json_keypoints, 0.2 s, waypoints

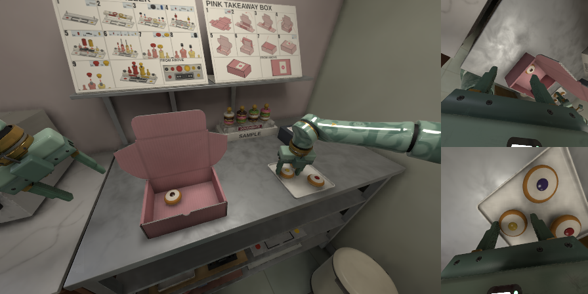R 518 -415 23, 13 -5 -99, -38 -93 0, 66. L 517 203 181, 18 -32 -93, 44 -82 37, 70. Base. Head -18 35. Camera 197 -27 442, 78 -25 -57, -31 -95 0
{"right": {"points": [502.3, -408.7, 141.5, 534.6, -375.6, 22.8, 502.1, -454.7, 22.7]}, "left": {"points": [494.5, 241.0, 292.1, 536.6, 165.7, 197.2, 496.5, 239.6, 163.9]}, "base": [0.0, 0.0, 0.000], "head": [-0.315, 0.612]}

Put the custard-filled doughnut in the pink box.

{"right": {"points": [501.4, -408.9, 141.4, 532.9, -378.8, 22.9, 503.4, -451.4, 22.5]}, "left": {"points": [494.6, 241.2, 292.0, 536.6, 166.0, 197.0, 496.5, 239.8, 163.7]}, "base": [0.0, 0.1, 0.001]}
